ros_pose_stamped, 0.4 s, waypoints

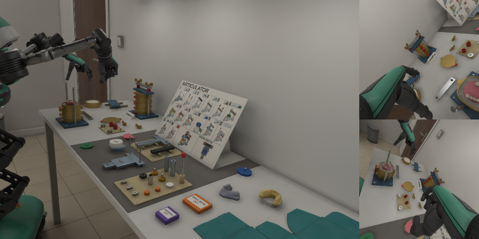R 605 -180 262, -1 1 -100, 20 98 1, 26, tips 17 18 107, 16 76 107, 6 44 74, -10 40 66, -22 39 59. L 458 174 218, -1 9 -100, -99 -17 0, 96, tips 15 12 123, 23 -105 124, 6 -106 126, -10 -40 66, -21 -39 59. Base. Camera 650 -1449 513, 22 93 -31, 98 -21 6
right_pose: {position: {x: 0.6054, y: -0.1795, z: 0.2621}, orientation: {x: -0.099, y: -0.995, z: -0.006, w: 0.005}}
right_gripper: {position: 0.0263}
right_thumb: {thumb_x: 0.0167, thumb_y: 0.0184, thumb_z: 0.1066}
right_index: {index_x: 0.0162, index_y: 0.0758, index_z: 0.1075}
right_middle: {middle_x: 0.0063, middle_y: 0.0437, middle_z: 0.0741}
right_ring: {ring_x: -0.0098, ring_y: 0.0402, ring_z: 0.0659}
right_little: {little_x: -0.0216, little_y: 0.0395, little_z: 0.0594}
left_pose: {position: {x: 0.4575, y: 0.1742, z: 0.2175}, orientation: {x: -0.764, y: 0.644, z: 0.035, w: 0.030}}
left_gripper: {position: 0.0960}
left_thumb: {thumb_x: 0.0147, thumb_y: 0.0116, thumb_z: 0.1232}
left_index: {index_x: 0.0235, index_y: -0.1049, index_z: 0.1245}
left_middle: {middle_x: 0.0064, middle_y: -0.1056, middle_z: 0.1256}
left_ring: {ring_x: -0.0097, ring_y: -0.0401, ring_z: 0.0660}
left_little: {little_x: -0.0210, little_y: -0.0390, little_z: 0.0593}
base: {forward: 0.0000, left: 0.0000, turn_left: 0.000}

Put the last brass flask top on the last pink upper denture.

right_pose: {position: {x: 0.6053, y: -0.1797, z: 0.2627}, orientation: {x: -0.099, y: -0.995, z: -0.005, w: 0.005}}
right_gripper: {position: 0.0269}
right_thumb: {thumb_x: 0.0167, thumb_y: 0.0191, thumb_z: 0.1066}
right_index: {index_x: 0.0164, index_y: 0.0756, index_z: 0.1075}
right_middle: {middle_x: 0.0063, middle_y: 0.0437, middle_z: 0.0742}
right_little: {little_x: -0.0212, little_y: 0.0394, little_z: 0.0588}
left_pose: {position: {x: 0.4915, y: 0.3017, z: 0.1199}, orientation: {x: -0.697, y: 0.716, z: 0.033, w: 0.038}}
left_thumb: {thumb_x: 0.0146, thumb_y: 0.0120, thumb_z: 0.1235}
left_index: {index_x: 0.0235, index_y: -0.1051, index_z: 0.1244}
left_middle: {middle_x: 0.0064, middle_y: -0.1058, middle_z: 0.1256}
left_ring: {ring_x: -0.0097, ring_y: -0.0401, ring_z: 0.0653}
left_little: {little_x: -0.0210, little_y: -0.0394, little_z: 0.0593}
base: {forward: 0.0000, left: -0.0001, turn_left: 0.000}
